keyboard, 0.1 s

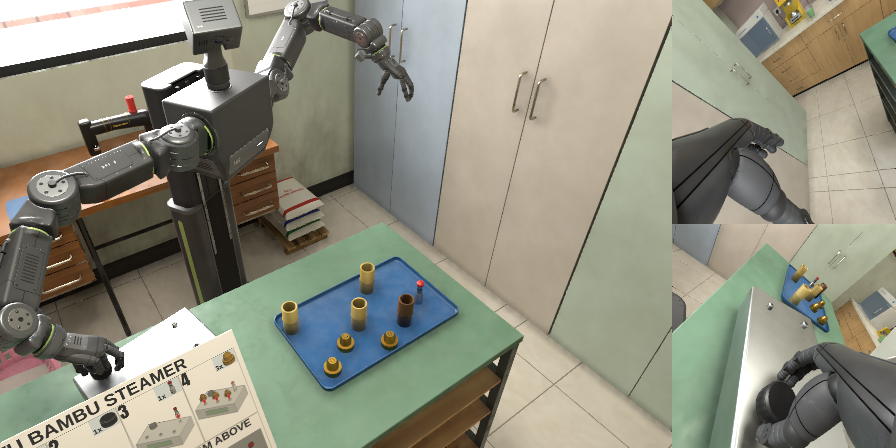R -495 835 598, 0 100 0, 96 0 28, 49, tips 13 8 105, 20 70 105, 5 70 105, -9 34 55, -18 33 50. L 170 634 1458, 0 100 0, -89 0 45, 81, tips 13 10 103, 18 -89 104, 3 -90 105, -11 -90 102, -24 -88 86. Base. Camera 929, -1 62 79, 100 2 0

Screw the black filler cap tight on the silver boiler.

R> e1 x9
